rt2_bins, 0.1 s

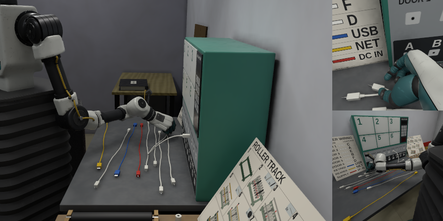R 533 -352 853, 62 21 -76, 31 -95 0, 8, tips 15 31 124, 15 64 125, 7 44 74, -10 40 66, -21 39 59. Base. Camera -676 -1223 1386, 77 57 -28, 60 -80 2

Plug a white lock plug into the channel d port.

0 130 129 123 128 128 128 246 128 128 128 128 128 128 128 128 127 128 128 128 128 128 128 128 128 128
